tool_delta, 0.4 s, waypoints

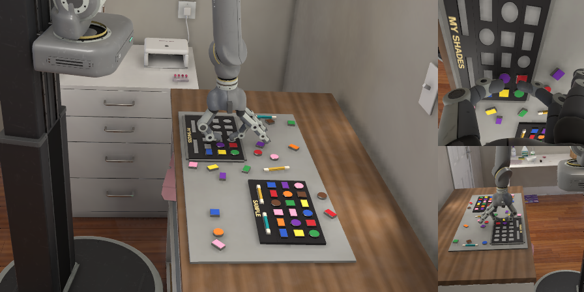R 88 859 1469, 6 100 1, 99 -6 14, 23, tips 0 -25 158, 30 122 159, 0 22 160, -30 119 162. Base. Camera 899, 4 52 86, 100 -8 0

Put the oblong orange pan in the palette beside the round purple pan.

R497623500500503449499t500500500i500503497m500500500r500505495 B500500500
